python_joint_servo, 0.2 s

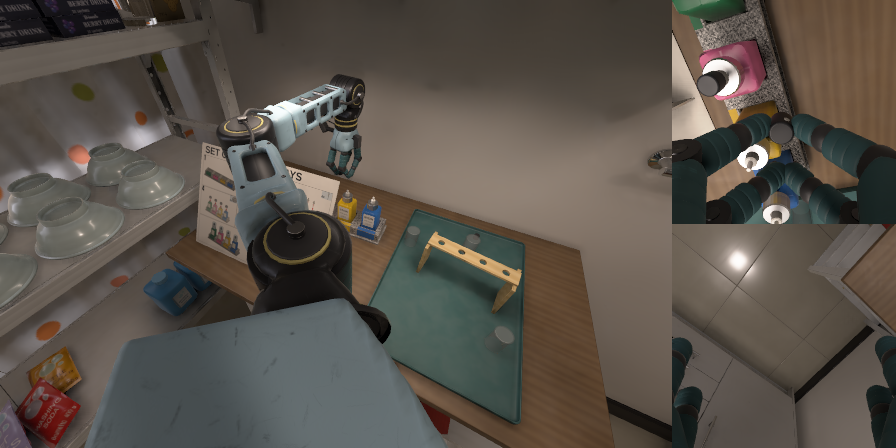R joints 123 31 -109 71 -63 99 128, 536 -188 354, 0 0 -100, 0 100 0, 112, tips 19 -66 131, 19 66 131, -19 66 131, -19 -66 131. L joints 93 108 -90 70 -92 93 -2, 237 715 175, 0 0 -100, 81 59 0, 10, tips 18 11 130, 19 -15 130, -19 -5 131, -19 6 130. Torso joints 719. Base. Head 77 45. Camera 70 82 602, 15 69 -70, 98 -22 0
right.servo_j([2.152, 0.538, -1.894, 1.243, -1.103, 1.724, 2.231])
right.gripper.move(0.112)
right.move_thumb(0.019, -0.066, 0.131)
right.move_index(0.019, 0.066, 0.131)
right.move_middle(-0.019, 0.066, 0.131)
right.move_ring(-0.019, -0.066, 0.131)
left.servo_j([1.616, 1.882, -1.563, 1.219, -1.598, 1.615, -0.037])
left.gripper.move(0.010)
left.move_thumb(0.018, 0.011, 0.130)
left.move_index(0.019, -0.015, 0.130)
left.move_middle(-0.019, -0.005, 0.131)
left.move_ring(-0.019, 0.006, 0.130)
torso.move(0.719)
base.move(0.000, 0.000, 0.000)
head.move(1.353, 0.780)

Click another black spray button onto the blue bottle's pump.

left.servo_j([1.616, 1.881, -1.557, 1.220, -1.600, 1.622, -0.027])
left.gripper.move(0.000)
left.move_thumb(0.018, 0.002, 0.127)
left.move_index(0.019, 0.000, 0.124)
left.move_middle(-0.019, 0.010, 0.122)
left.move_ring(-0.019, -0.008, 0.122)
